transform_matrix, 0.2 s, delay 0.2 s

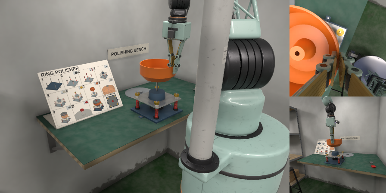R 515 -302 274, 2 1 -100, -97 -22 -2, 5. Base. Camera -265 608 625, 68 -62 -39, -67 -74 1
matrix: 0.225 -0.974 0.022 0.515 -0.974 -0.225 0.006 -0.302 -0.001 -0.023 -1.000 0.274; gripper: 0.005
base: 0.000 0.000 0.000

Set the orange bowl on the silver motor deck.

matrix: 0.225 -0.974 0.033 0.517 -0.974 -0.225 0.009 -0.302 -0.001 -0.034 -0.999 0.271; gripper: 0.000
